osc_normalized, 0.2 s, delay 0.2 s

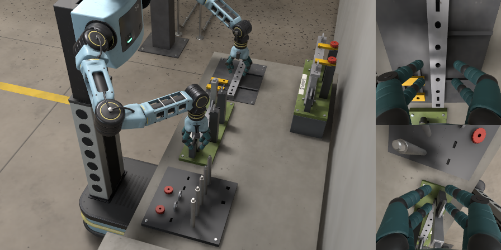R 446 -229 138, 1 1 -100, -94 -34 -1, 22, tips 19 -19 131, 19 19 131, -19 19 131, -19 -19 131. L 467 386 50, 0 0 -100, 100 -1 0, 50, tips 18 33 131, 19 -33 131, -19 -33 131, -19 33 131. Base. Camera 779 -1359 1319, -23 70 -68, 95 31 0

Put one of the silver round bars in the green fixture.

[0.080, -0.086, 0.066, -0.008, 0.008, 0.298, 0.54, 0.000, 0.000, 0.000, 0.000, 0.000, 0.000, 0.000, 0.000, 0.000, 0.000, 0.000, 0.000, 0.000, 0.000, 0.000, 0.000, 0.000, 0.000, 0.10, 0.000, 0.000, 0.000, 0.000, 0.000, 0.000, 0.000, 0.000, 0.000, 0.000, 0.000, 0.000, 0.000, 0.000, 0.000]
